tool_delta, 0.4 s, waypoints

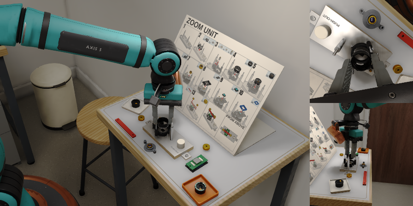R 19 746 865, -1 100 0, -100 0 9, 35. Camera 814, 0 62 79, 100 1 0

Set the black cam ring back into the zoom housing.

R499498510483500500465
